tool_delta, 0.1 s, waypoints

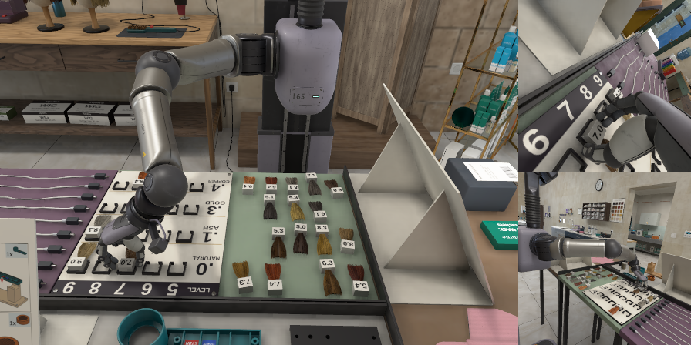R -244 544 469, 0 100 2, -100 0 0, 34, tips 12 16 104, 20 62 105, 5 63 106, -9 34 53. Base. Camera 1433, 1 58 82, 100 -1 0

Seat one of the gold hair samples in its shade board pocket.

R500500492500500500499t500500500i500500500m500499500r500500500 B500500500
